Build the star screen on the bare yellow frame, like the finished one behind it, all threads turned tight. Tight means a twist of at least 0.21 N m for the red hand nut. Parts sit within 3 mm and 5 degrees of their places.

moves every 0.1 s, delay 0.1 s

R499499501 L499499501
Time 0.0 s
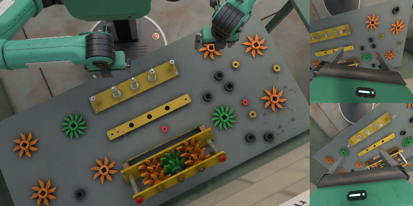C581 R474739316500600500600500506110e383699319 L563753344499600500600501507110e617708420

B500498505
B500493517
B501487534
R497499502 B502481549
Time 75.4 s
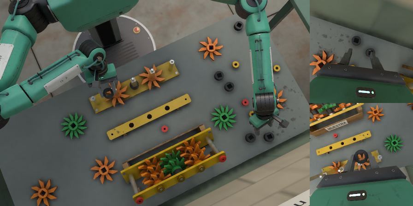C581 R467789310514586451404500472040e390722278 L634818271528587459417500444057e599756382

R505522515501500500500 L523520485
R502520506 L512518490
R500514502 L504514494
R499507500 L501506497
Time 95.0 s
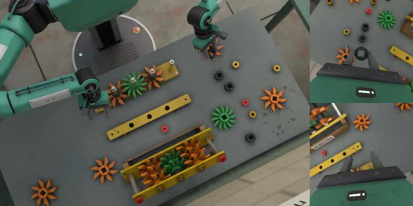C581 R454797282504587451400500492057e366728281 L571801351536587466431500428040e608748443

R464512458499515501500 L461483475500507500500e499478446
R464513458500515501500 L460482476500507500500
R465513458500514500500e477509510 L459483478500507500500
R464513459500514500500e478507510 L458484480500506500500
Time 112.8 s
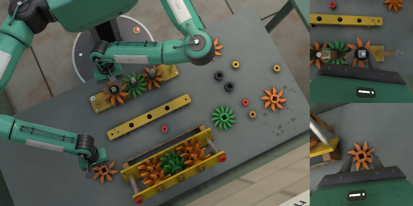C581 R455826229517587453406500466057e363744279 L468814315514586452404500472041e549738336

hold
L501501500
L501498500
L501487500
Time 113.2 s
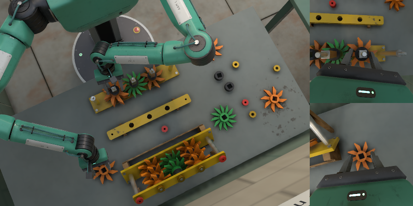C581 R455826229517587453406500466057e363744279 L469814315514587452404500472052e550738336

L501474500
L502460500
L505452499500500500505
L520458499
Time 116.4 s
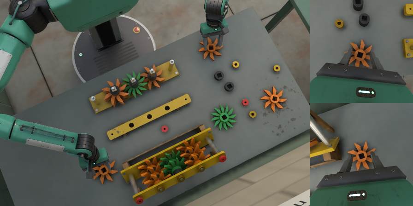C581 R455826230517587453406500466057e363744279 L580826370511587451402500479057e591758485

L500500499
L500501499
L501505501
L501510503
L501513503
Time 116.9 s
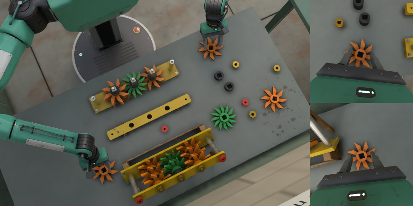C581 R455826230517587453406500466057e363744279 L580828371511587451402500479057e590758485

L500512501
L500511499
L500509498
L500507499
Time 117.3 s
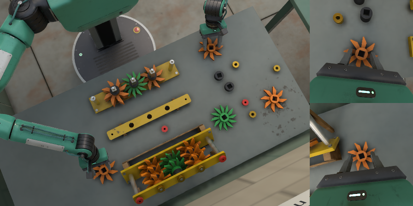C581 R455826230517587453406500466057e363744279 L580832371511587451402500479057e591757485

L500504499
hold
hold
L500501499500500500460
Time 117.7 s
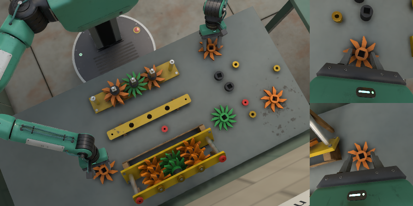C581 R455826230517587453406500466057e363744279 L580834371511587451402500479057e592757484

L500501499500500500460
L500501499500500500460
L500500499500500500490
L499498499500500500490
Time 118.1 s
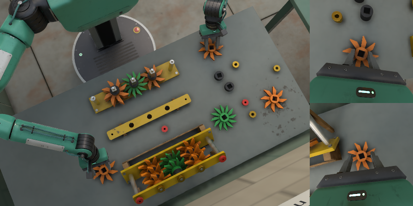C581 R455826230517587453406500466057e363744279 L581834371511587451402500479040e592757484

L498488497500500500490e497503505
L496476494e497505503
L490465485500499500500
L484460475500498500500
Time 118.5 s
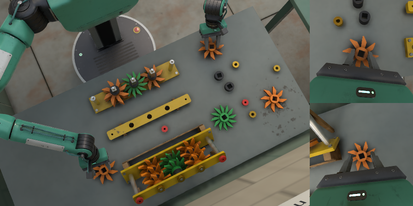C581 R455826230517587453406500466057e363744279 L578824368511586451402500478040e592758483

L480461468500496500500
L477462465500495500500
L476463466500495500500
L474463467500495500500
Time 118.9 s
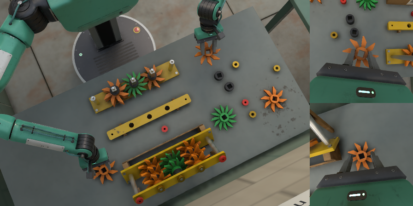C581 R455826230517587453406500466057e363744279 L570810356514587452404500473040e600755469

L473463469500495500500
L470463472500494500500e512471438
L466467474500493500500
L462472475500492499500
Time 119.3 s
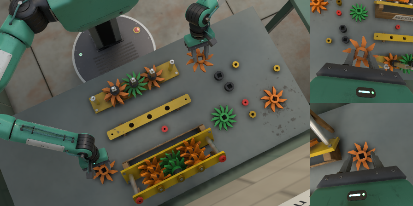C581 R455826230517587453406500466057e363744279 L558794344518587453407500465040e608746444

R500501499 L456482478500491500500
L452492481500491500500
L448498487500491500500e479472419
L446500491500492500500e471473421
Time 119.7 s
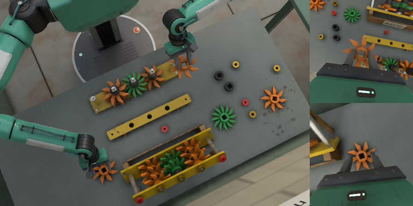C581 R455826230517587453406500466057e363744279 L536787335525587457413501451040e603730402

L446501496500493500500e464477425
L447503499500494501500e460482431
L457510501500496501500
L469516501500497500500
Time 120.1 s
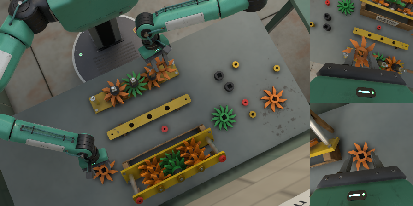C581 R455826230517587453406500466057e363744279 L514788334529587459417501444040e588722373

L483517501
L493513501
L498508500
hold
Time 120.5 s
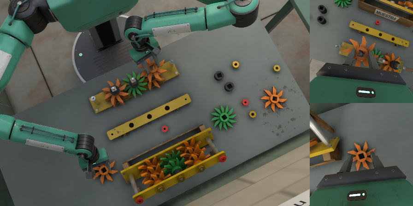C581 R455826230517587453406500466057e363744279 L509794334529586459418501443040e583724365

hold
L501500500
L501501500
L500504499
L500508499
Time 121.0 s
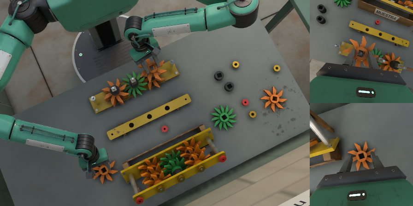C581 R455826230517587453406500466057e363744279 L509794334529586459418501443040e583725365

L500513499
L500517499
L500517500
L500514500
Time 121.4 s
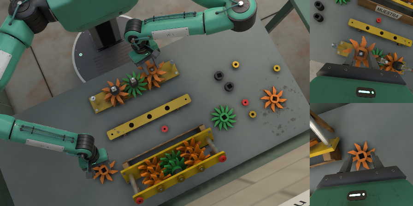C581 R455826230517587453406500466057e363744279 L509801334529587459418501443040e582729363

L500511500
L501508500
L501505500
L500502499500499501500
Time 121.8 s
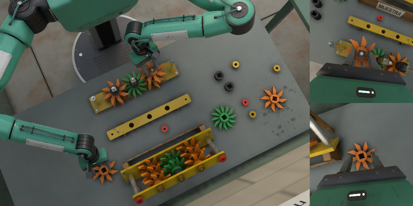C581 R455826230517587453406500466057e363744279 L509804334529586459418501443040e582731362

hold
L501500500500500500500
L501502500
L500511500
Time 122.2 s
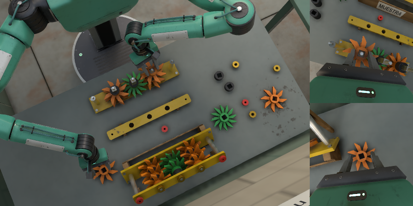C581 R455826230517587453406500466057e363744279 L509804334529587459418500442040e583732362

L500521500
L500528500
L500530500
L501522500
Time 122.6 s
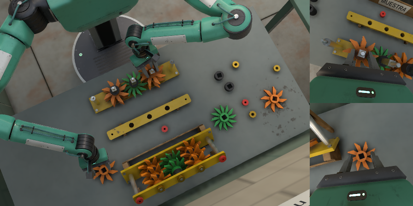C581 R455826230517587453406500466057e363744279 L509815334530586459418501442040e581739359

L501512500500500500512
hold
hold
hold
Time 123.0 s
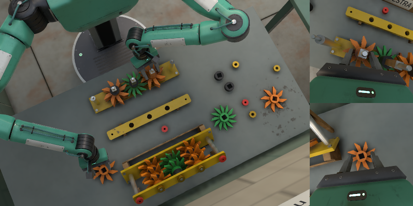C581 R455826230517587453406500466057e363744279 L509818334530586459419501442052e581742358

L500499499
L500489499
L500477499e501479505
L501463500
L502454500
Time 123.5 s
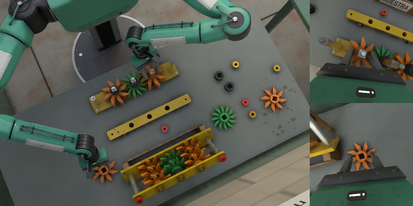C581 R455826230517587453406500466057e363744279 L509811334530586459418500442052e582734360

L508452500
L517458500500501500505
L532472500500502500500
L545488500500502500500
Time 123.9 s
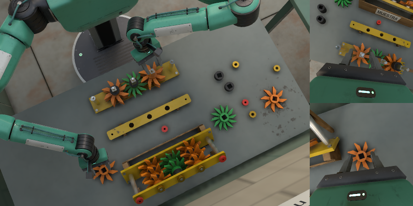C581 R455826230517587453406500466057e363744279 L514792334529586459418500443057e590724375

L551501501501503500500
L551508501500503500500
L549515500500504500500
L547520500500504500500
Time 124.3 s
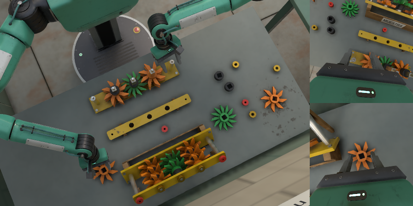C581 R455826230517587453406500466057e363744279 L535792335527587458415500447057e604732402

L545523500500504500500
L545524500500504500500
L545526500500503499500
L545525500500503499500e503516544
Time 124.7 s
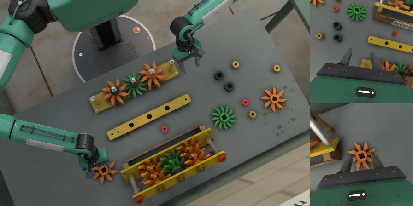C581 R455826230517587453406500466057e363744279 L555802336524587456412500452057e609743425

L544525500500504500500e500512542
L545525500500503500500
L544525500500503500500
L542526500
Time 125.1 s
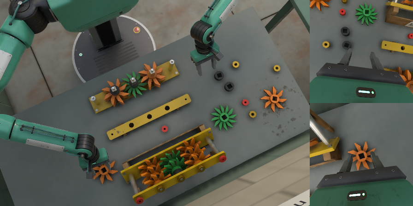C581 R455826230517587453406500466057e363744279 L574813336522587455410500456057e608748441

L533527500500502500500
L522526500
L512521499
L505514499
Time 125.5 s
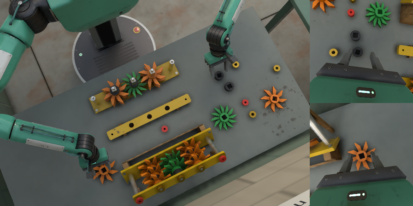C581 R455826230517587453406500466057e363744279 L587824337521587455409500459057e608752445

L501507499
hold
hold
hold
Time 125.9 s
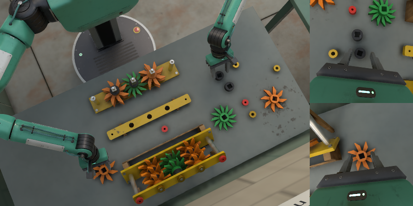C581 R455826230517587453406500466057e363744279 L588826337521586454409500458057e608752445

hold
hold
L499500498
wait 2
L500501499
hold
L500503499
L502512499
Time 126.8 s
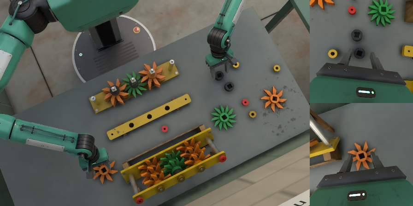C581 R455826230517587453406500466057e363744279 L587826337521586454409500458057e608752444

L503521500
L503522500
L501516499
L500510499
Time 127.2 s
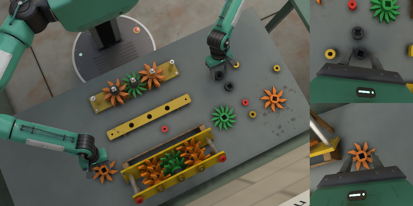C581 R455826230517587453406500466057e363744279 L588833337521587454409500458057e608753443

L500506499
L500503499
hold
hold
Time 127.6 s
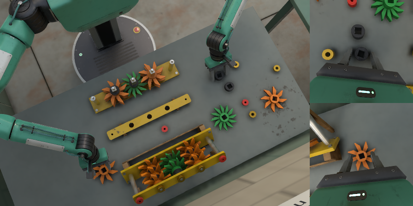C581 R455826230517587453406500466057e363744279 L588835337521586454409500458057e608754442

L500501499500500500460
L500501499500500500460
L500501499500500500460
L500501499500500500460
hold
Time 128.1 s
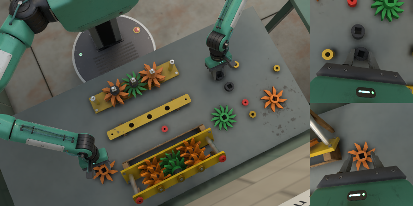C581 R455826230517587453406500466057e363744279 L588835337521586454409500458040e608754442

hold
L499494499
L498483499
L491471499e498491503
L481462499500499500500
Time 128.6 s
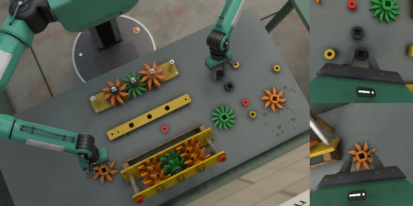C581 R455826230517587453406500466057e363744279 L587829337521586454409500458040e608752443

L471460498
L464463498501498500500
L461467498501497500500
L459468498500497500500
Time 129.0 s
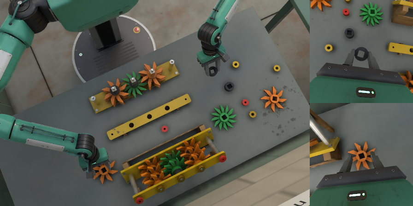C581 R455826230517587453406500466057e363744279 L573812336522587455410500456040e609748438

L458468497500497500500
L459468497500497500500e498477461
L460468498500497500500
L459468498500497500500
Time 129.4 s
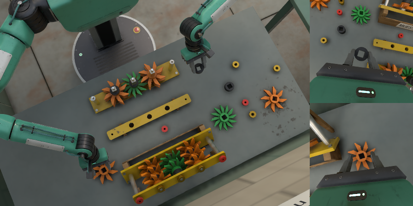C581 R455826230517587453406500466057e363744279 L555798336525586456412500452040e608739423

L457471498500496500500
L455476497501496500500
L451484497501496500500e479470440
L449493497500496500500e472472436
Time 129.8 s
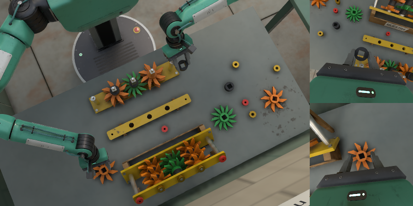C581 R455826230517587453406500466057e363744279 L535788335527587458415501447040e602728400

L448499498500497500500
L448503498500497501500
L456510498500497501500
L469518498
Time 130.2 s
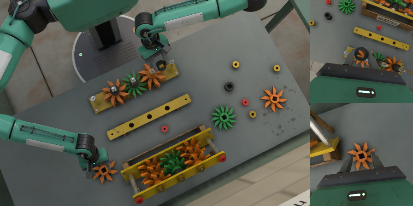C581 R455826230517587453406500466057e363744279 L514789334529586459418501442040e587721373

L483521499
L493518499
L498512500
hold
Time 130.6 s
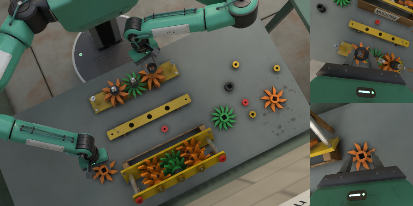C581 R455826230517587453406500466057e363744279 L509796334529587459418500442040e582724364

hold
hold
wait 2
L502501499
hold
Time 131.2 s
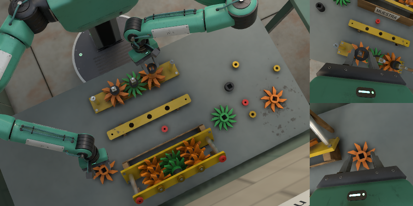C581 R455826230517587453406500466057e363744279 L509796334529587459418500442040e582725364

L501501500
hold
hold
L501499500
L501499501500499500500
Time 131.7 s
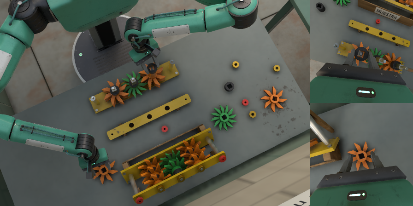C581 R455826230517587453406500466057e363744279 L509796334529587459418500442040e583725365

L501506500
L500515500
L500517500e498507494
L500514499
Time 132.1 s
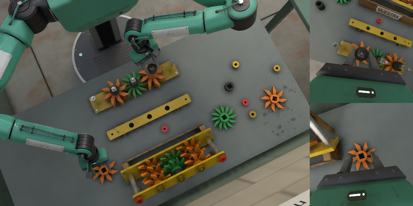C581 R455826230517587453406500466057e363744279 L509800334530587459419500442040e582727363

L500511499
L500509500
hold
hold
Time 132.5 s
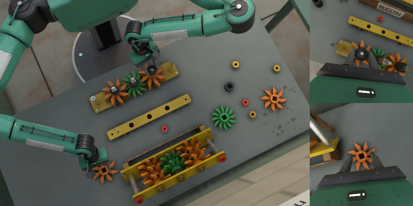C581 R455826230517587453406500466057e363744279 L509804334530586459419500442040e582729362

hold
L501514500
L501525500
L500524501
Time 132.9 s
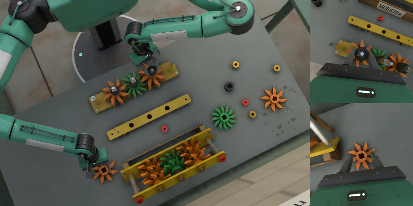C581 R455826230517587453406500466057e363744279 L509809334530586458419500442040e581733360

L500513501501500500512
L500506501
hold
hold
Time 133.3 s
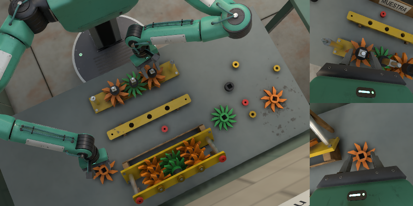C581 R455826230517587453406500466057e363744279 L509812334530586459419500442052e581735359

L501499499
L501488499
L501475499
L502462499
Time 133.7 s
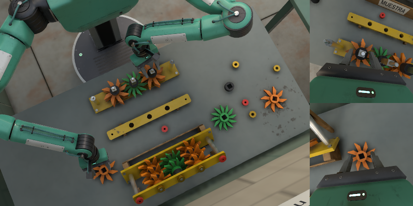C581 R455826230517587453406500466057e363744279 L509807334530586459419500442052e582731361

L506454496500500500505
L520464488
L535480479
L545498475
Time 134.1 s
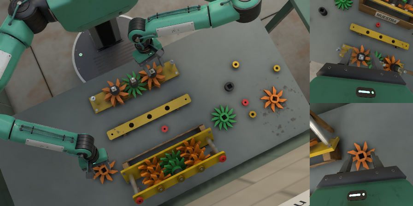C581 R455826230517587453406500466057e363744279 L517792330529586459419500442057e589723374

L546510474500501500500
L545517474
L545519473500501500500e518516528
L545519473500501500500
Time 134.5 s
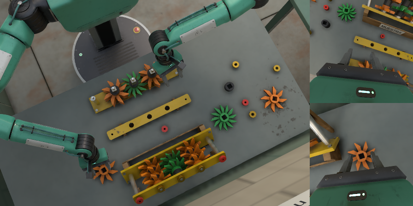C581 R455826230517587453406500466057e363744279 L537797319529587459418500443057e599731388

L545519474500501500500
L545520474500501500500
L545519473
L544519474500501499500
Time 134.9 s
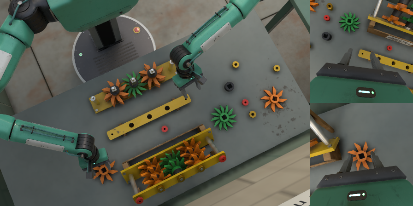C581 R455826230517587453406500466057e363744279 L554804309528587459417500444057e603736395

L544519474500502499500
L544520474e503508505
L545520473e501508500
L544519473499501500500e500509497
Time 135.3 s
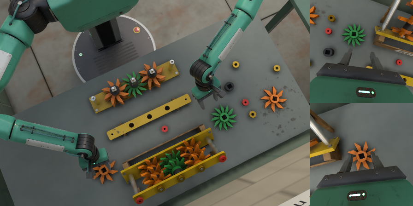C581 R455826230517587453406500466057e363744279 L575813297528587459416501446057e605741398

L542520474
L533523480
L523524486500500500500
L512520492
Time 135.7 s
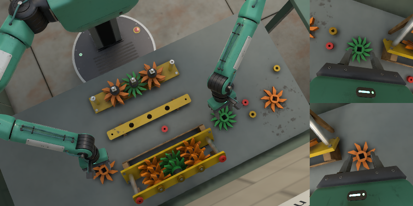C581 R455826230517587453406500466057e363744279 L590822289527587458416500446057e604746396

L505514496
L501508498
L500503499
hold
